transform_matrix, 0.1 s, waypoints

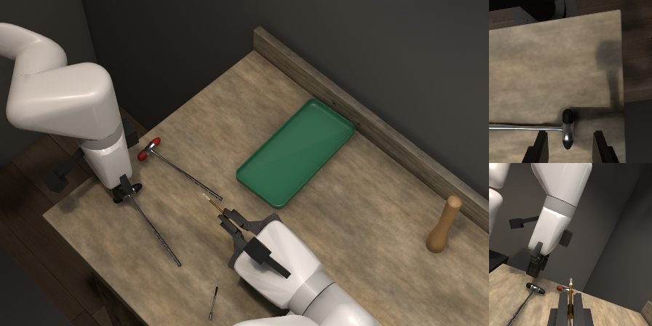R 417 -114 1007, 0 100 2, 92 -1 39, 5. L 358 127 927, 0 0 -100, 14 99 0, 41. Camera 27 -536 2136, 36 37 -85, 71 -70 0
right matrix: -0.386 0.923 0.004 0.417 -0.017 -0.011 1.000 -0.114 0.922 0.386 0.020 1.007; gripper: 0.005
left matrix: -0.990 0.143 0.003 0.358 0.143 0.990 0.001 0.127 -0.002 0.001 -1.000 0.927; gripper: 0.041

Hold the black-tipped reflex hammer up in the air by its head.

right matrix: -0.381 0.925 0.001 0.417 -0.020 -0.010 1.000 -0.114 0.924 0.381 0.022 1.007; gripper: 0.000
left matrix: -0.988 0.154 -0.002 0.353 0.154 0.988 0.001 0.125 0.002 0.000 -1.000 0.927
